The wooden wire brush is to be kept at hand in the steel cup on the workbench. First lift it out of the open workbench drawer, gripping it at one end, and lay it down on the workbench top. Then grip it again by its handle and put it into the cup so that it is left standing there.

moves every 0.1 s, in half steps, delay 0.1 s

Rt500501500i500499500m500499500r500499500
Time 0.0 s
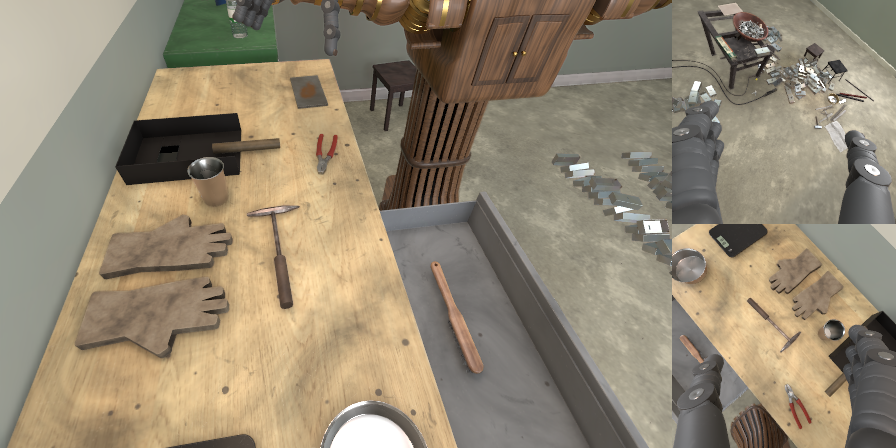C548 R483553390469586459412491546126t500425645i523574647m500574647r477574647e464556471 L781543425564563456454485413126t500576645i523426647m500426647r477426647e758562514

R501502498499502497500t500509500i500491500m500491500r500491500
R505508493500504496500t500512500i500488500m500488500r500488500
R511520483497508490500t500511500i500489500m500489500r500489500
R518530477496512483500t500509499i500490499m500490499r500490499
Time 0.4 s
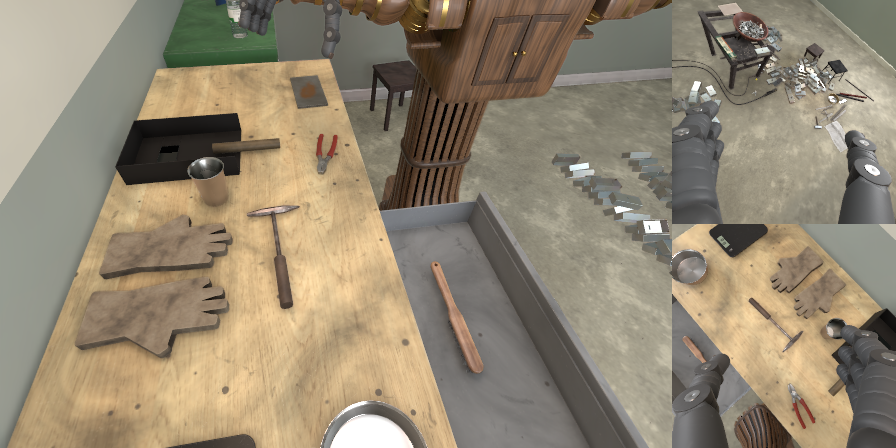C548 R483553389470586459412492548117t500432646i523566647m500566647r477566647e464555471 L781543425564563456454485413126t500576645i523426647m500426647r477426647e758562514

R524540467495516476500t500507499i500489499m500489499r500489499
R528548457494520472500t500506500i500489500m500489500r500489500
R529552456495522470500t500506500i500488500m500488500r500488500e503532471
R531552456495524470500t500507500i500487500m500487500r500487500e502512490
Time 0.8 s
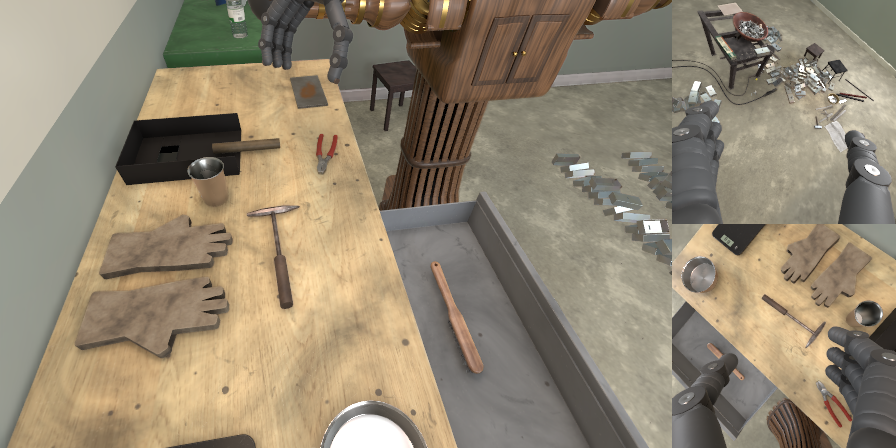C548 R489564381481589459420511559093t500441645i523552647m500552647r477552647e465563464 L781543424564563456454485413126t500576645i523426647m500426647r477426647e758562514

R528544464495520474500t500508500i500488500m500488500r500488500e500494504
R521532474497514481500t500509500i500495500m500495500r500495500e499498502
R517524479495512485500t500510499i500495500m500495500r500495500e507548466
R518522477497512486500t500510500e513570451
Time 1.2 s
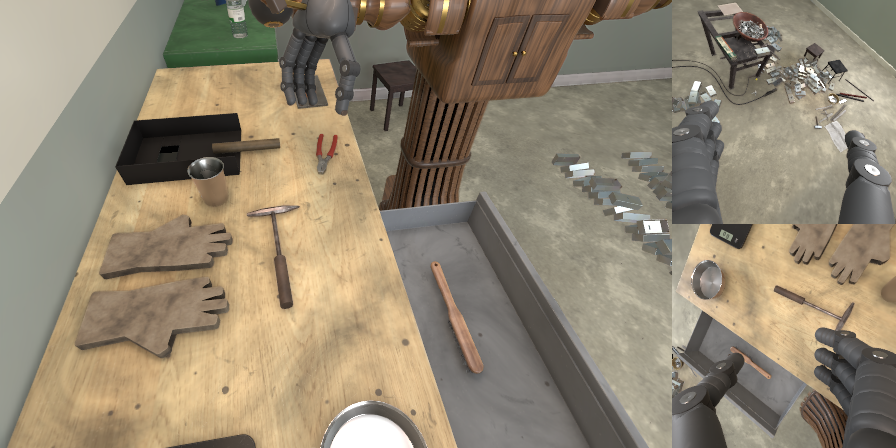C548 R494573374491590458433525569074t500449645i523540647m500540647r477540647e465565462 L781543425564563456454485413126t500576645i523426647m500426647r477426647e758562514

R524530469497514481500t500511500e517564453
R529542460496518477500t500501500i500498500m500498500r500498500
R536546459498522473500t500509499i500493499m500493499r500493499
R539546458499524471500t500501500i500499500m500499500r500499500 Le502506496
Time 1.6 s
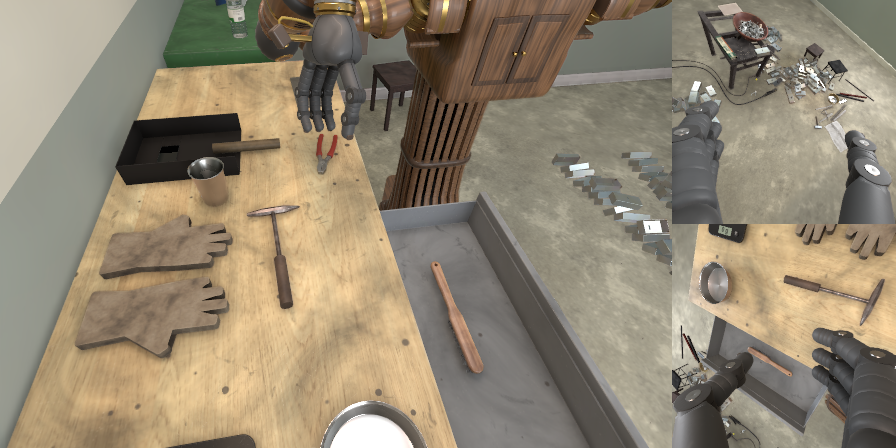C548 R500580366500590457446536576063t500457645i523538647m500538647r477538647e468579453 L781543424564563456454485413126t500576645i523426647m500426647r477426647e758561515

R540548454499526471500t500510499i500496500m500496500r500496500
R541548452499526471500t500501500i500503500m500503500r500503500
R541544452499526471500t500501500i500502500m500502500r500502500
R540542454500526474500
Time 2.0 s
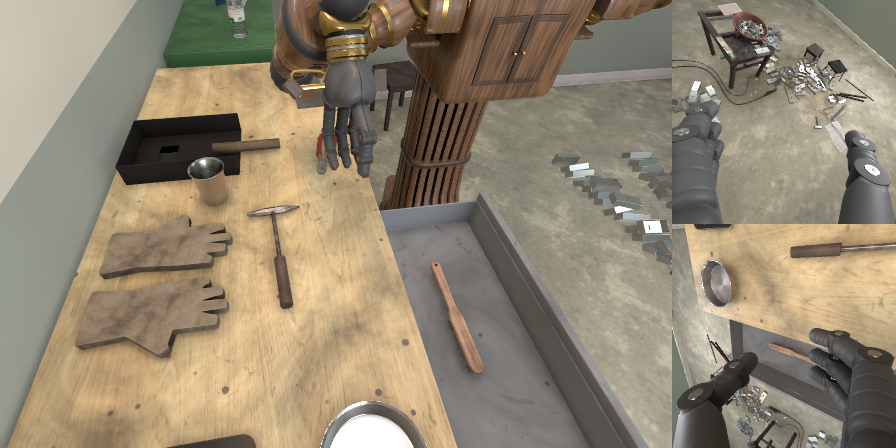C548 R510591356511589455471546584055t500463645i523535646m500535646r477535646e475593443 L781543424564563456454485413126t500576645i523426647m500426647r477426647e758562514

R543542453502526475500
R546542452502526475500
R547540452503528476500
R549538453505528476500
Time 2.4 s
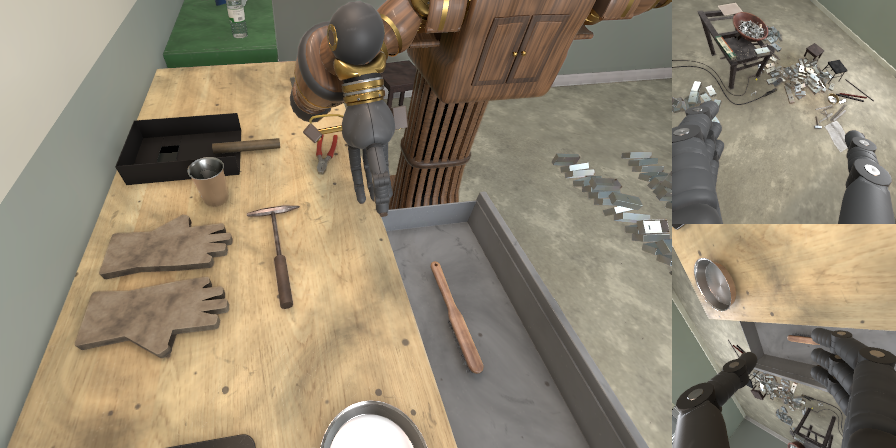C548 R519600346519586454498548588057t500462645i523536646m500536646r477536646e486606434 L781543424564563456454485413126t500576645i523426647m500426647r477426647e758561515

R551538454507528477500
R551538454509528478500 Le502506496
R555538455511530479500
R556540458511530479500
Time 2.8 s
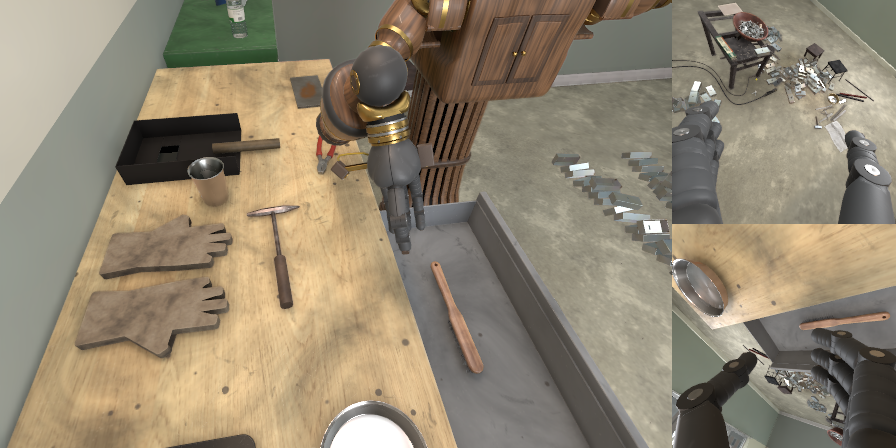C548 R531609335524586455525540588057t500462645i523536646m500536646r477536646e502616425 L781543425564563456454485413126t500576645i523426647m500426647r477426647e758562514

R559540461512530481500
R558540463514530482500 L499498502
R559540466516530483500 Le502504496
R558542468515530484500
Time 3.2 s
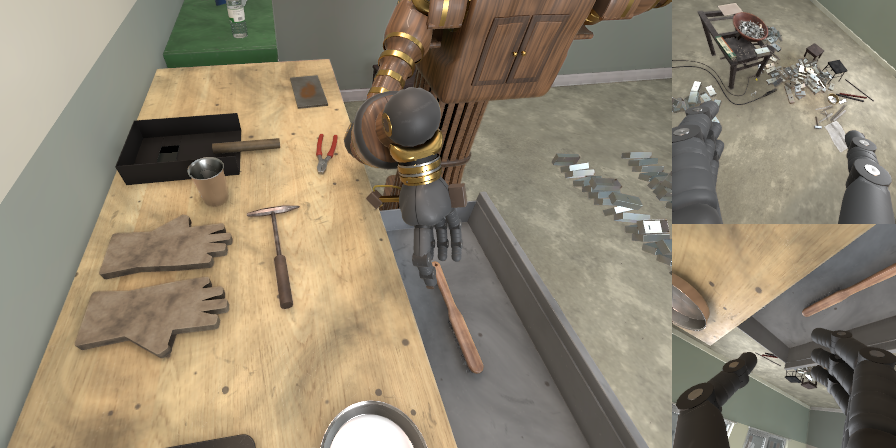C548 R544618327527586458550525583057t500462645i523536646m500536646r477536646e518621418 L781543425564563456454485413126t500576645i523426647m500426647r477426647e758561515

R560546470515530484500
R555548475516530487500
R550552479516530487500
R545558479514532486500
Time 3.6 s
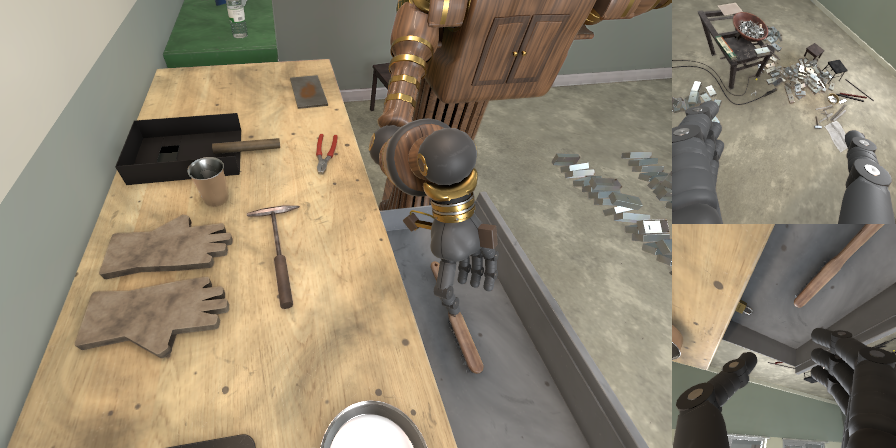C548 R556628320527589463569509571057t500462645i523536646m500536646r477536646e533624414 L781543425564563456454485413126t500576645i523426647m500426647r477426647e758562514

R538564481514532486500
R532568485515532484500
R527572487515532484500
R520576489512532486500
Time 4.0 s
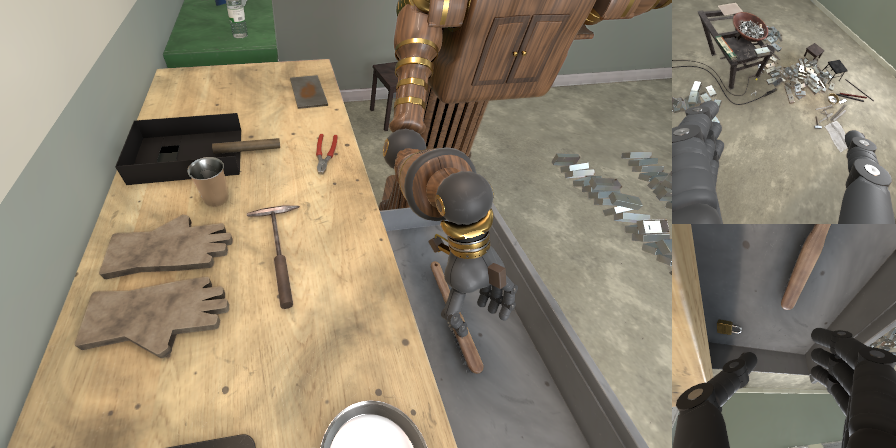C548 R564643317529590466585493552057t500462645i523536646m500536646r477536646e541626414 L781543425564563456454485413126t500576645i523426647m500426647r477426647e758562514

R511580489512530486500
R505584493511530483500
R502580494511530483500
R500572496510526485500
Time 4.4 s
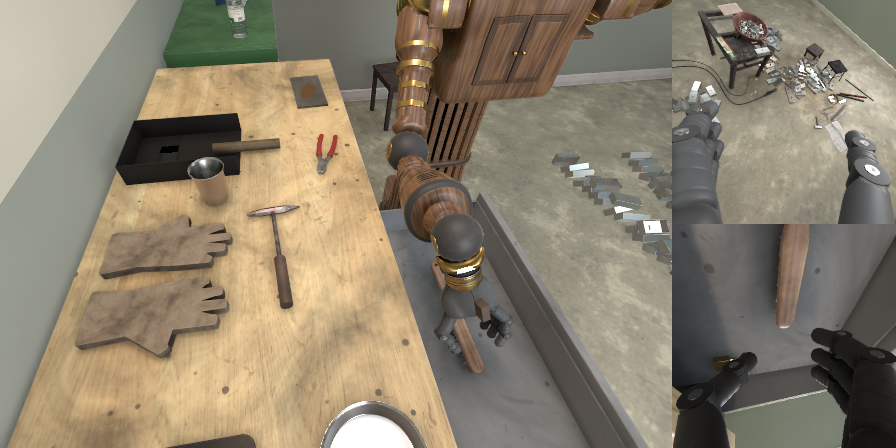C548 R567661315532589468593478530057t500462645i523536646m500536646r477536646e543629416 L781543425564563456454485413126t500576645i523426647m500426647r477426647e758562514

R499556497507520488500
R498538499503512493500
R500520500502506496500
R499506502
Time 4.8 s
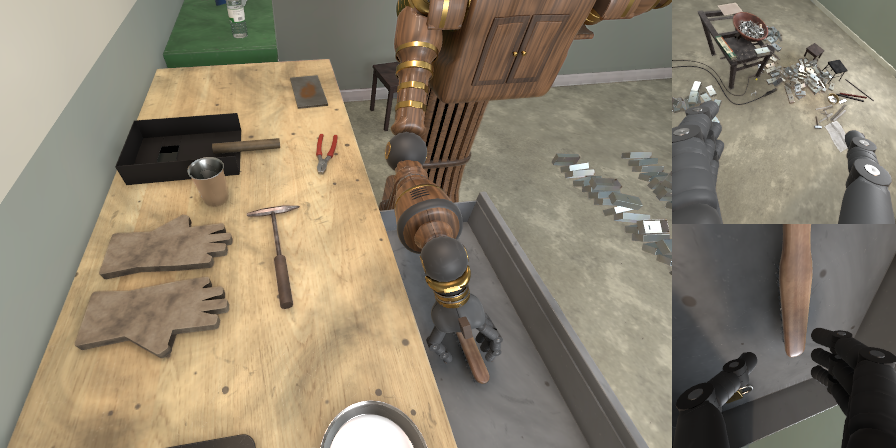C548 R567671314534588468594470517057t500462645i523536646m500536646r477537646e543631418 L781543424564563456454485413126t500576645i523426647m500426647r477426647e758562514

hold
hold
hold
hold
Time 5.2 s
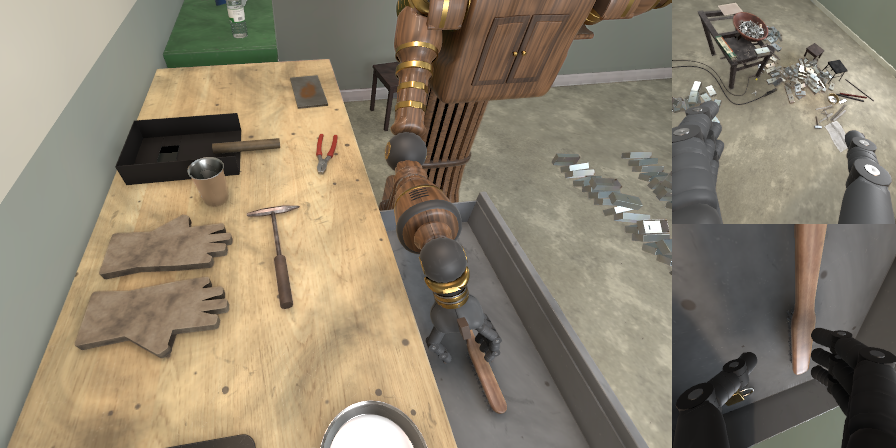C548 R567672314534588468594469516057t500462645i523536646m500536646r477537646e543631418 L781543425564563456454485413126t500576645i523426647m500426647r477426647e758562514

hold
R500498500
hold
R500498500
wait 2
R506498490t500501500
R516498476497502501500t500505499i500498500m500498500r500498500
R528500457494504504500t500502500
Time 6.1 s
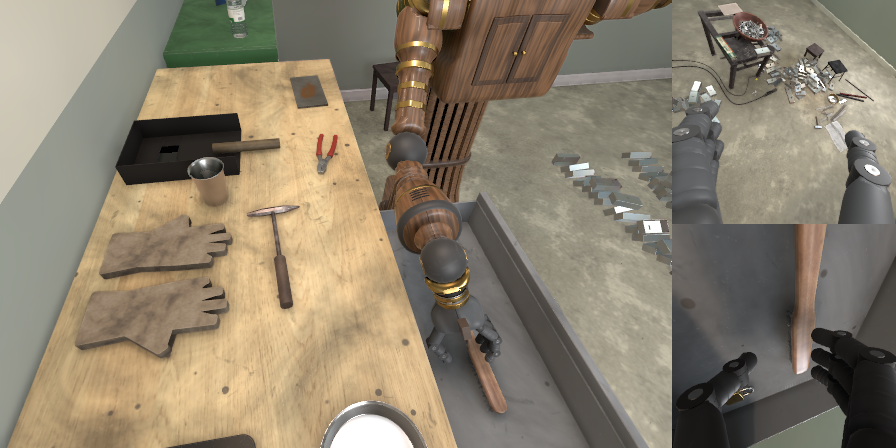C548 R567672314534588468594469516057t500462645i523536646m500536646r477536646e544630417 L781543425564563456454485413126t500576645i523426647m500426647r477426647e758562514

R537502446493504506500t500505499i500497500m500497500r500497500
R539508447493502506500t500500501i500500501m500500501r500500501
R533520455496502505500t500504500i500496500m500496500r500496500
R523530475i500495500m500495500r500495500
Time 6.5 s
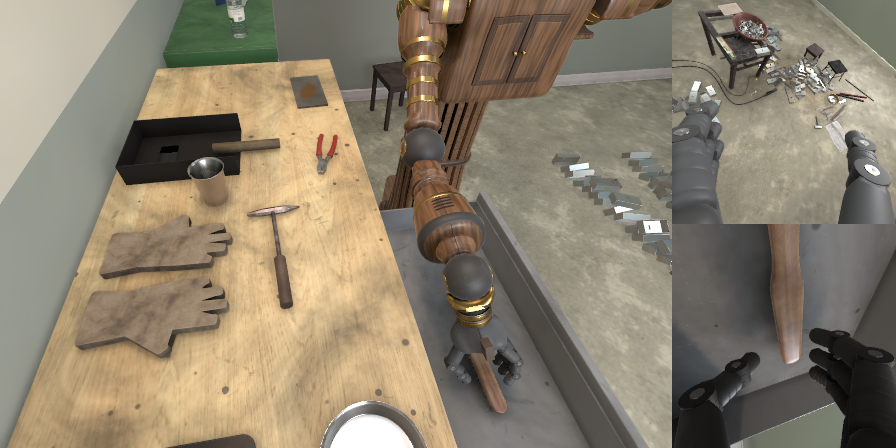C548 R574673302531588464595473515051t500465644i523535646m500535646r477535646e551621409 L781543425564563456454485413126t500576645i523426647m500426647r477426647e758562514

R512532492
R506526500t500506499
R502512501t500501500
R500504500t500506499i500497499m500497499r500497499 L499500502
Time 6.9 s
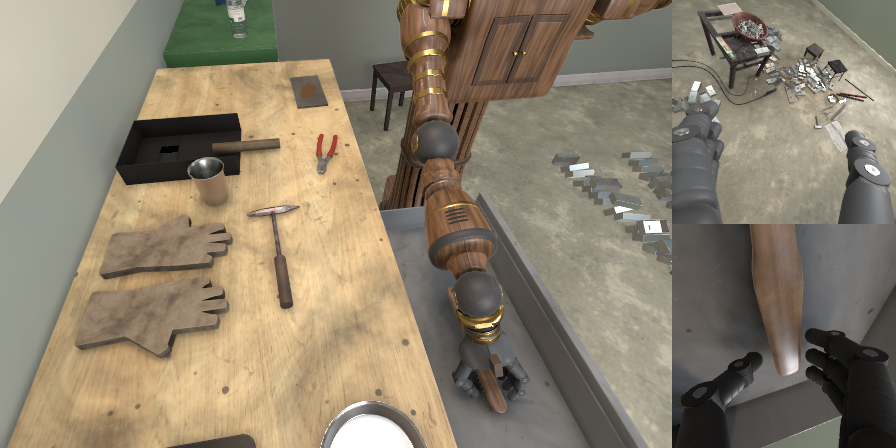C548 R577679299530588463595474515045t500468645i523530646m500530646r477531646e555614405 L781543424564563456454485413126t500576645i523426647m500426647r477426647e758562514

R502502501t500499501i500499500m500499500r500499500 L502500501e503514486
R502500501
hold
Rt500502500i500497500m500497500r500497500
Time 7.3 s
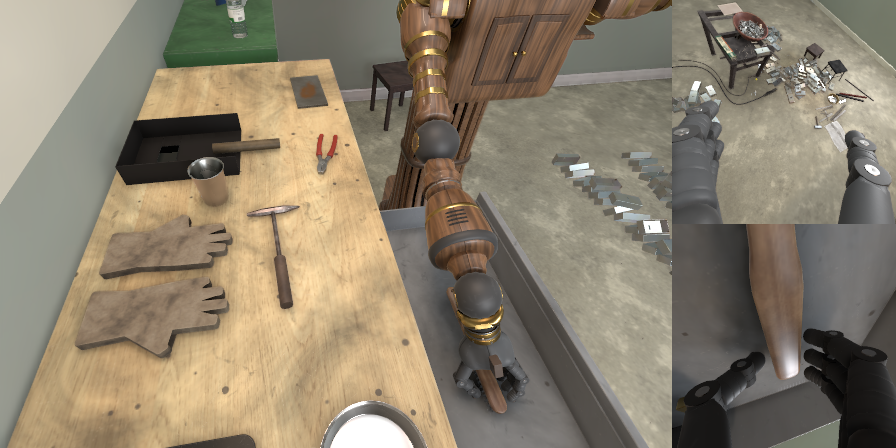C548 R578680299530588463595474515041t500470645i523529646m500529646r477529646e555614405 L781543424564563456454485413126t500576645i523426647m500426647r477426647e758564512

R501506503t500505499i500498500m500498500r500498500
R502512505500498500500t500504500i500497500m500497500r500497500 L498500499e498482516
R503508503t500505500i500496500m500496500r500496500
Rt500504500i500496500m500496500r500496500
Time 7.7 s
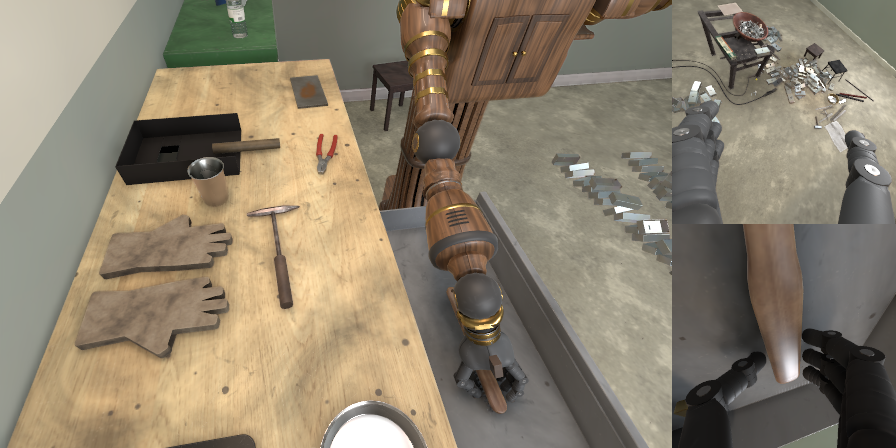C548 R578682300530588463595474515037t500472645i523527646m500527646r477527646e555614405 L781543424564563456454485413126t500576645i523426647m500426647r477426647e758563513

Rt500505500i500496500m500496500r500496500
Rt500505500i500496500m500496500r500496500
R500500500i500496500m500496500r500496500
Rt500499500i500496500m500496500r500501500
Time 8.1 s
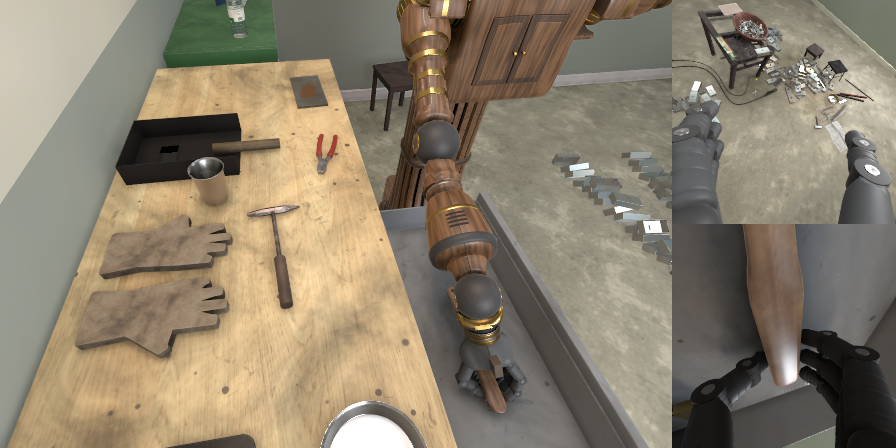C548 R579682300530588463595474516028t500477645i523523646m500523646r477523646e556614405 L781543424564563456454485413126t500576645i523426647m500426647r477426647e758562514

Rt500499500i500496500m500495500r500501500 L499498502
Ri500496500m500501500
Ri500496500m500501500
Ri500496500
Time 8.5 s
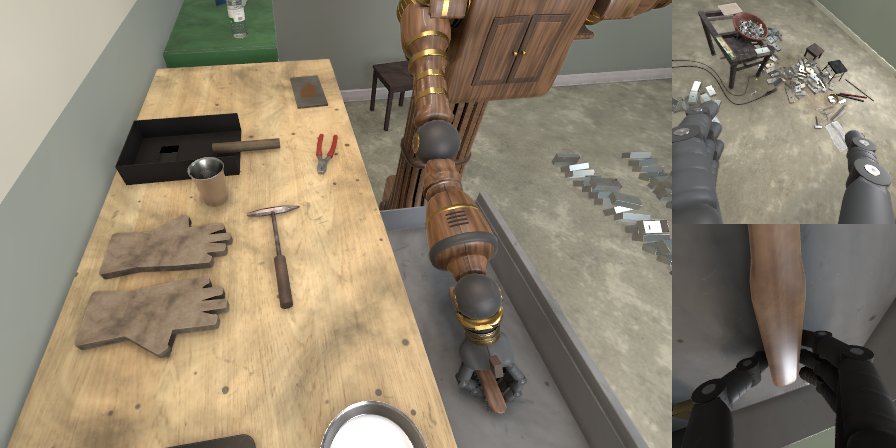C548 R579682300530588463595474516026t500476645i523519646m500520647r477523647e556614405 L781543425564563456454485413126t500576645i523426647m500426647r477426647e758562514

Ri500496500
Ri500495500
Rt500505498i500498499m500497499r500498499
Rt500514495i500495498m500493498r500493498
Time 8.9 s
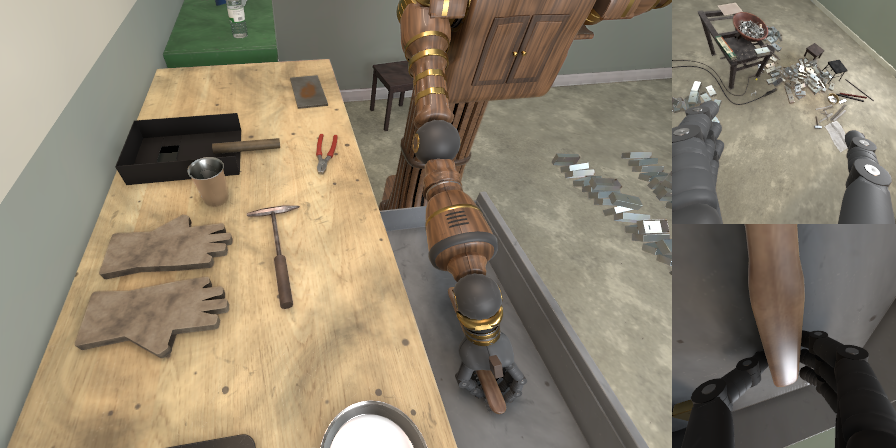C548 R579682300530588463595474516028t500476645i523515647m500522647r477523647e556614405 L781543424564563456454485413126t500576645i523426647m500426647r477426647e758562514

Rt500522491i500491496m500489496r500489497
Rt500522491i500490496m500488497r500488497 Le502510490
Ri500489496 L500498504e501502498
R500498500m500488497
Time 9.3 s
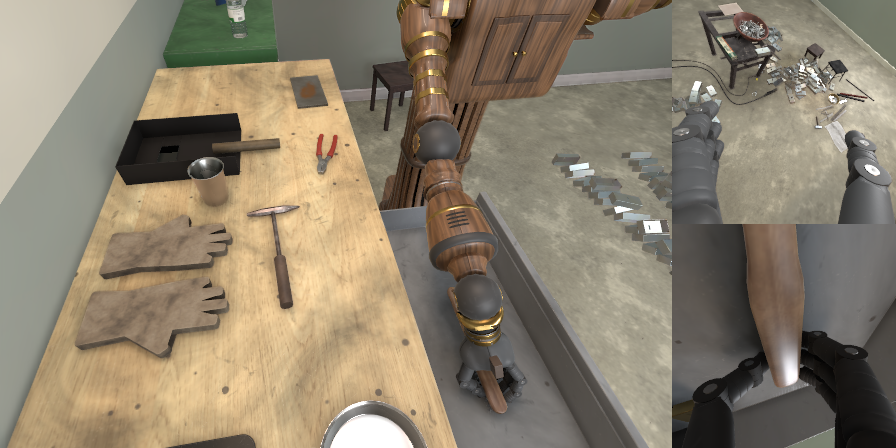C548 R579682300530588463595474516023t500479644i523514646m500520646r477522646e556615405 L781543425564563456454485412126t500576645i523426647m500426647r477426647e758563514

R499498497 L500500496e494466526
R498500499m500489496 L497500497e492468525
Le496486509
hold
